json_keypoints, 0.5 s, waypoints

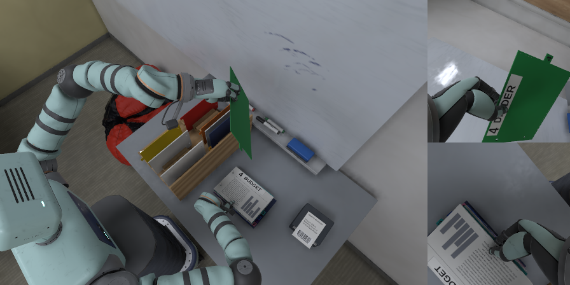R 479 -191 800, 83 -1 -55, -55 -12 -83, 0, tips 15 34 104, 19 45 106, 3 45 105. L 577 -105 1349, 56 -12 -82, -59 64 -49, 0, tips 12 -34 104, 16 -43 105, 3 -43 105. Base. Camera 308 -381 1872, 26 37 -89, 73 -68 -8
{"right": {"points": [379.2, -190.7, 866.3, 484.8, -190.1, 808.4, 473.8, -192.5, 791.8], "thumb": [14.6, 34.2, 104.2], "index": [18.8, 45.2, 106.4], "middle": [3.2, 44.8, 105.4]}, "left": {"points": [509.9, -90.8, 1447.1, 571.2, -98.5, 1343.8, 583.0, -111.3, 1353.7], "thumb": [12.1, -33.6, 103.5], "index": [16.2, -43.1, 104.5], "middle": [3.5, -43.2, 104.7]}, "base": [0.0, 0.0, 0.000]}

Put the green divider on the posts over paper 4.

{"right": {"points": [387.7, -197.8, 882.3, 483.2, -191.2, 808.8, 466.2, -192.3, 790.8], "thumb": [14.3, 30.1, 104.5], "index": [18.4, 49.1, 106.3], "middle": [3.0, 47.9, 104.8]}, "left": {"points": [494.1, -122.9, 1467.6, 559.5, -130.4, 1366.8, 571.9, -141.7, 1377.7], "thumb": [11.7, -48.5, 96.7], "index": [16.4, -33.8, 100.5], "middle": [4.0, -38.0, 102.1]}}
